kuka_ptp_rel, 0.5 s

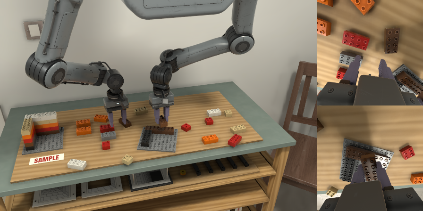R joints 17 17 -79 89 -57 -65 129, 180 -10 88, -1 0 -100, 7 -100 0, 31. L joints -5 29 -40 93 -42 -63 91, 248 171 65, 0 0 -100, 12 -99 0, 47. Torso joints 698. Base. Camera -861 287 787, 83 -23 -50, -27 -96 -1

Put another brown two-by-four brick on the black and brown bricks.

R: PTP_REL {A1 -4.23, A2 -8.27, A3 6.18, A4 -7.21, A5 6.44, A6 -5.38, A7 11.56}
R: GRIP(0.2)
L: PTP_REL {A1 2.10, A2 -2.51, A3 9.52, A4 -5.79, A5 -4.75, A6 1.35, A7 4.97}
